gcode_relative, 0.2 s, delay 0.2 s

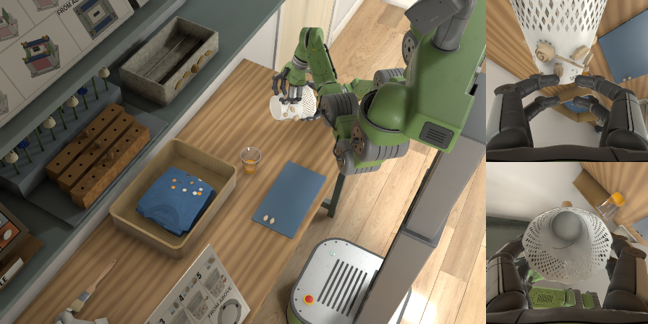R 436 -245 162, 57 81 14, -53 49 -69, 112, tips 18 -65 147, 18 64 147, -18 64 147, -18 -62 147. L 487 -151 234, 20 27 -94, -81 58 -1, 20, tips 18 18 130, 18 -18 130, -18 -18 130, -18 18 130. Base. Camera -22 1138 1606, 28 -55 -78, -87 -49 3

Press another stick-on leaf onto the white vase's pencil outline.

T1 G91 G1 X0.0 Y0.0 Z0.0 A0.0 B0.0 C0.0 S97.0
T2 G91 G1 X0.0 Y0.0 Z0.0 A0.0 B0.0 C0.0 S19.7
